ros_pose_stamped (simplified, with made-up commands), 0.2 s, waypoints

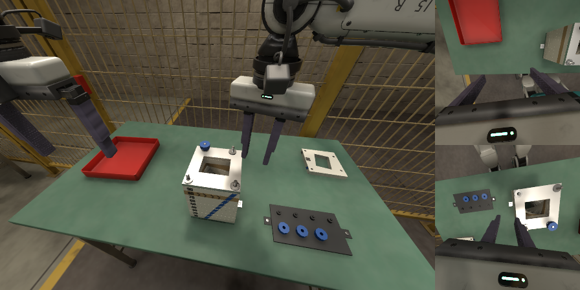R 402 -85 228, -1 -1 -100, 42 91 -1, 40. L 373 300 266, 0 0 -100, -1 -100 0, 128. Base. Head 1 41. Camera 154 1 473, 76 1 -65, 2 -100 0
right_pose: {position: {x: 0.4024, y: -0.0851, z: 0.2278}, orientation: {x: -0.214, y: -0.977, z: 0.005, w: 0.002}}
right_gripper: {position: 0.0404}
left_pose: {position: {x: 0.3729, y: 0.2999, z: 0.2663}, orientation: {x: -1.000, y: 0.007, z: 0.001, w: 0.000}}
left_gripper: {position: 0.1280}
base: {forward: 0.0000, left: 0.0000, turn_left: 0.000}
head: {pan: 0.019, tilt: 0.713}

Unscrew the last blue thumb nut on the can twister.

right_pose: {position: {x: 0.4307, y: -0.0296, z: 0.2354}, orientation: {x: -0.396, y: -0.918, z: 0.001, w: 0.000}}
left_pose: {position: {x: 0.3732, y: 0.3001, z: 0.2662}, orientation: {x: -1.000, y: 0.007, z: 0.001, w: -0.001}}
